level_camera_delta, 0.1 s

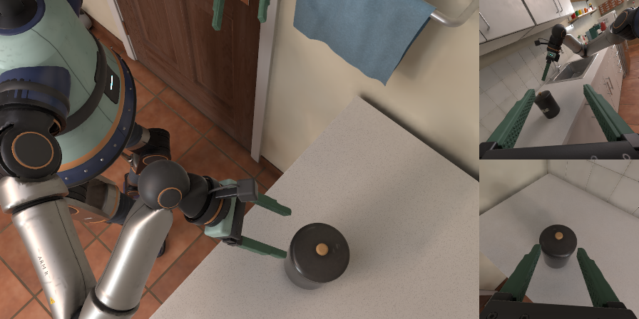R 71 687 166, 73 67 -11, -15 0 -99, 60. L 3 625 550, -11 7 -99, -91 39 12, 80. Camera 1839, 1 92 39, 100 -1 0

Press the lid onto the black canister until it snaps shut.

done
